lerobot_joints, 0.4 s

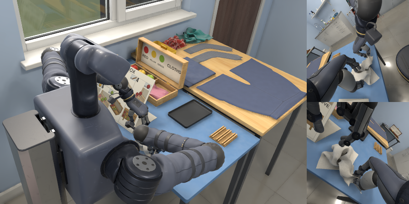R joints 71 3 -110 102 -150 83 -74, 420 98 42, 0 0 -100, 99 12 0, 0, tips 14 35 125, 24 48 125, 6 49 126, -10 43 56, -22 42 51. L joints 71 74 -92 122 88 -40 -23, 413 222 124, 0 0 -100, -43 90 0, 32, tips 15 -23 124, 24 -71 126, 7 -71 126, -10 -40 66, -21 -39 60. Torso joints 699. Base. Camera -243 -606 1061, 53 60 -60, 78 -63 7
{"right_j1.pos": 71.0, "right_j2.pos": 2.7, "right_j3.pos": -109.5, "right_j4.pos": 101.7, "right_j5.pos": -150.3, "right_j6.pos": 83.0, "right_j7.pos": -74.4, "right_grip.pos": 0, "right_thumb_x.pos": 14.0, "right_thumb_y.pos": 35.5, "right_thumb_z.pos": 124.5, "right_index_x.pos": 23.7, "right_index_y.pos": 47.8, "right_index_z.pos": 124.9, "right_middle_x.pos": 6.3, "right_middle_y.pos": 49.0, "right_middle_z.pos": 126.0, "right_ring_x.pos": -10.0, "right_ring_y.pos": 42.5, "right_ring_z.pos": 56.0, "right_little_x.pos": -21.7, "right_little_y.pos": 41.5, "right_little_z.pos": 50.8, "left_j1.pos": 70.9, "left_j2.pos": 74.2, "left_j3.pos": -92.3, "left_j4.pos": 121.6, "left_j5.pos": 88.2, "left_j6.pos": -40.0, "left_j7.pos": -22.9, "left_grip.pos": 34, "left_thumb_x.pos": 14.6, "left_thumb_y.pos": -23.4, "left_thumb_z.pos": 124.2, "left_index_x.pos": 23.5, "left_index_y.pos": -70.9, "left_index_z.pos": 125.5, "left_middle_x.pos": 6.6, "left_middle_y.pos": -70.8, "left_middle_z.pos": 125.5, "left_ring_x.pos": -9.8, "left_ring_y.pos": -40.4, "left_ring_z.pos": 65.9, "left_little_x.pos": -21.5, "left_little_y.pos": -39.1, "left_little_z.pos": 59.6, "t1.pos": 699.2, "forward.pos": 0.0, "left.pos": 0.0, "turn_left.pos": 0.0}

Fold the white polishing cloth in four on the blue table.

{"right_j1.pos": 71.8, "right_j2.pos": 6.1, "right_j3.pos": -110.1, "right_j4.pos": 104.5, "right_j5.pos": -150.9, "right_j6.pos": 82.1, "right_j7.pos": -74.5, "right_grip.pos": 0, "right_thumb_x.pos": 19.1, "right_thumb_y.pos": 71.9, "right_thumb_z.pos": 106.5, "right_index_x.pos": 17.7, "right_index_y.pos": 30.6, "right_index_z.pos": 115.8, "right_middle_x.pos": 4.3, "right_middle_y.pos": 31.5, "right_middle_z.pos": 114.5, "right_ring_x.pos": -10.1, "right_ring_y.pos": 42.8, "right_ring_z.pos": 55.8, "right_little_x.pos": -21.2, "right_little_y.pos": 41.3, "right_little_z.pos": 51.0, "left_j1.pos": 72.2, "left_j2.pos": 72.8, "left_j3.pos": -96.0, "left_j4.pos": 121.3, "left_j5.pos": 85.0, "left_j6.pos": -37.5, "left_j7.pos": -19.6, "left_grip.pos": 34, "left_thumb_x.pos": 14.7, "left_thumb_y.pos": -23.2, "left_thumb_z.pos": 124.2, "left_index_x.pos": 23.5, "left_index_y.pos": -71.2, "left_index_z.pos": 125.5, "left_middle_x.pos": 6.5, "left_middle_y.pos": -70.4, "left_middle_z.pos": 125.5, "left_ring_x.pos": -9.9, "left_ring_y.pos": -40.5, "left_ring_z.pos": 65.7, "left_little_x.pos": -21.5, "left_little_y.pos": -39.1, "left_little_z.pos": 59.5, "t1.pos": 699.9, "forward.pos": 0.0, "left.pos": 0.0, "turn_left.pos": 0.0}
